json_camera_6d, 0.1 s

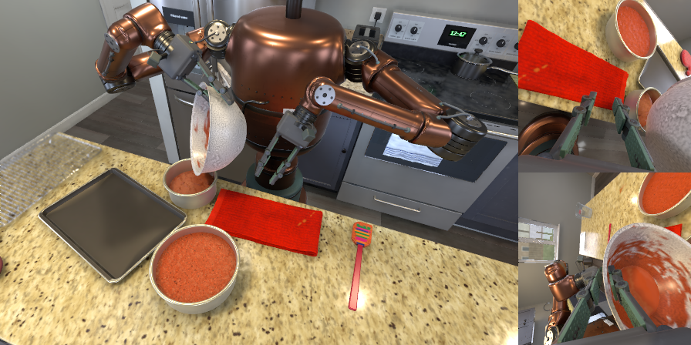R -92 -181 728, 70 71 10, -68 62 40, 18. L 25 2 827, -50 80 34, -86 -49 -14, 37. Camera 712, 4 -72 -70
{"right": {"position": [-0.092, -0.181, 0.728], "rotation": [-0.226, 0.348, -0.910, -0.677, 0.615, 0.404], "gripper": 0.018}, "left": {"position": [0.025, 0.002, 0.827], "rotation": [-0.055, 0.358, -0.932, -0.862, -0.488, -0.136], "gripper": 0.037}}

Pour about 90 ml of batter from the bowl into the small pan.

{"right": {"position": [-0.106, -0.193, 0.719], "rotation": [-0.281, 0.457, -0.844, -0.512, 0.673, 0.534], "gripper": 0.000}, "left": {"position": [0.025, 0.002, 0.827], "rotation": [-0.055, 0.357, -0.932, -0.862, -0.488, -0.136], "gripper": 0.037}}
